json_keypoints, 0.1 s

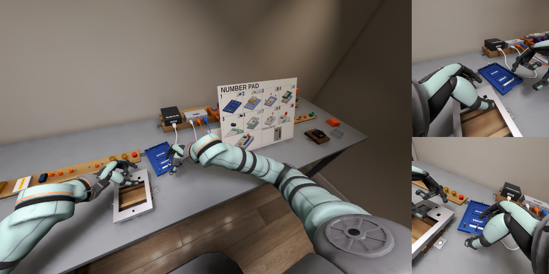R 466 -59 69, 0 50 -87, 100 -1 0, 37, tips 13 5 105, 13 73 106, 5 37 62. L 467 54 69, 0 -66 -75, -100 0 -1, 32, tips 12 -9 105, 13 -70 105, 5 -37 62. Base. Camera 175 -36 489, 62 -34 -71, -40 -91 8
{"right": {"points": [465.8, -118.9, 173.0, 437.1, -59.0, 69.0, 494.3, -59.3, 68.7], "thumb": [12.5, 5.2, 104.8], "index": [12.9, 73.0, 105.6], "middle": [5.4, 36.9, 62.2]}, "left": {"points": [467.0, 133.4, 158.3, 441.2, 53.9, 68.4, 493.1, 53.7, 68.7], "thumb": [12.5, -8.7, 104.6], "index": [12.6, -69.7, 105.4], "middle": [5.4, -36.8, 62.2]}, "base": [0.0, 0.0, 0.000]}

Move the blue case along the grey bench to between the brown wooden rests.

{"right": {"points": [489.7, -128.6, 167.6, 460.4, -70.0, 63.6, 513.4, -68.0, 63.3], "thumb": [12.5, 7.8, 104.8], "index": [12.9, 69.7, 105.6], "middle": [5.4, 36.9, 62.3]}, "left": {"points": [485.2, 121.5, 161.7, 463.6, 44.6, 68.8, 513.4, 47.0, 68.6], "thumb": [12.5, -10.7, 104.6], "index": [12.6, -67.7, 105.4], "middle": [5.4, -36.8, 62.3]}, "base": [0.0, 0.1, 0.000]}
